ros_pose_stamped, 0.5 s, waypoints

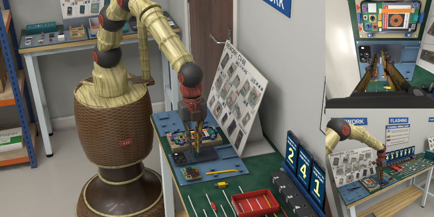R 695 136 855, 0 0 -100, 10 100 0, 14. Base. Camera 2009 -394 1782, -84 27 -48, 34 94 -7
pose: {position: {x: 0.6945, y: 0.1361, z: 0.8550}, orientation: {x: -0.049, y: -0.999, z: -0.002, w: 0.001}}
gripper: {position: 0.0143}
base: {forward: 0.0000, left: 0.0000, turn_left: 0.000}

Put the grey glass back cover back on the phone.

pose: {position: {x: 0.6961, y: 0.1362, z: 0.8523}, orientation: {x: -0.071, y: -0.997, z: 0.001, w: -0.002}}
